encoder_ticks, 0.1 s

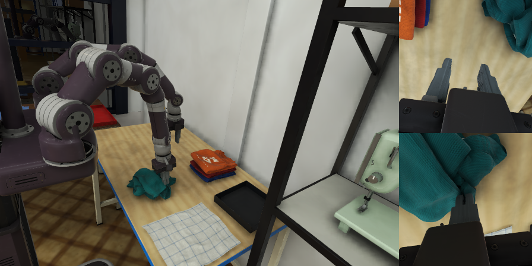R joints -21 42 52 70 -21 8 -48, 433 -59 63, 13 0 -99, 99 0 13, 2. L joints -12 49 27 63 0 41 -78, 540 87 174, 1 0 -100, -100 0 -1, 43. Torso joints 845. Base. Camera 8 -829 711, 55 73 -41, 82 -56 11
1810,2529,2644,2849,1810,2142,1496,2,1910,2601,2353,2767,2045,2512,1162,43,845,0,0,2048

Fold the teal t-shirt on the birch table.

1812,2527,2639,2855,1814,2143,1490,0,1910,2601,2353,2768,2045,2512,1162,43,845,0,0,2048
